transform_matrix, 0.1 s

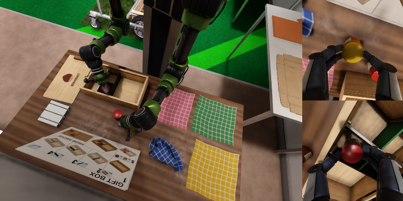R 381 -77 70, 0 0 -100, -51 -86 0, 43, tips 0 -33 145, 12 28 146, -12 28 146. L 482 200 62, 0 0 -100, 46 -89 0, 43, tips 0 32 145, 12 -29 146, -12 -29 146. Base. Camera 590 344 813, -38 -18 -91, -57 82 7
right matrix: 0.862 -0.508 0.002 0.381 -0.508 -0.862 -0.001 -0.077 0.002 -0.001 -1.000 0.070; gripper: 0.043; thumb: 0.000 -0.033 0.145; index: 0.012 0.028 0.146; middle: -0.012 0.028 0.146
left matrix: 0.890 0.456 -0.001 0.482 0.456 -0.890 0.000 0.200 -0.001 0.000 -1.000 0.062; gripper: 0.043; thumb: 0.000 0.032 0.145; index: 0.012 -0.029 0.146; middle: -0.012 -0.029 0.146
base: 0.000 0.000 0.000

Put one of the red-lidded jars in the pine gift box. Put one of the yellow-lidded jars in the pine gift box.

right matrix: 0.862 -0.508 0.003 0.381 -0.508 -0.862 0.000 -0.077 0.002 -0.001 -1.000 0.070; gripper: 0.048; thumb: 0.000 -0.036 0.145; index: 0.012 0.031 0.146; middle: -0.012 0.031 0.146
left matrix: 0.890 0.456 0.000 0.482 0.456 -0.890 0.000 0.200 0.000 0.000 -1.000 0.062; gripper: 0.028; thumb: 0.000 0.017 0.141; index: 0.012 -0.017 0.143; middle: -0.012 -0.017 0.143
